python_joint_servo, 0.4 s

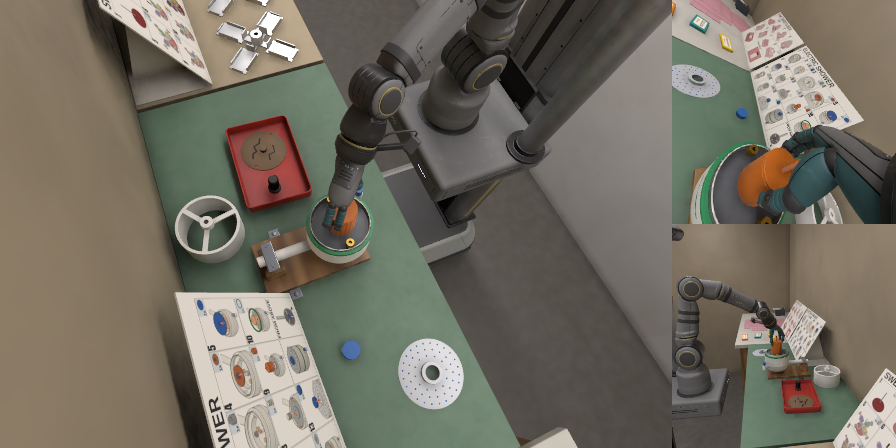R joints -3 -1 20 118 24 29 -36, 428 206 182, -1 1 -100, 76 65 0, 47, tips 13 10 104, 20 69 106, 5 70 106. Torso joints 501. Base. Camera 575 450 804, -19 -33 -92, -93 37 5
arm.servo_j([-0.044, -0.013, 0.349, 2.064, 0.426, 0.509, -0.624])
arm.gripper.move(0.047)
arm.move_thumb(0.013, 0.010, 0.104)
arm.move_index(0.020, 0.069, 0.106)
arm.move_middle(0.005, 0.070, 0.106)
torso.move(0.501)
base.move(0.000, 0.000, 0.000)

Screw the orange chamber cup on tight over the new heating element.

arm.servo_j([-0.088, 0.089, 0.390, 1.935, 0.361, 0.540, -0.621])
arm.gripper.move(0.052)
arm.move_thumb(0.013, 0.007, 0.104)
arm.move_index(0.020, 0.073, 0.106)
arm.move_middle(0.005, 0.074, 0.106)
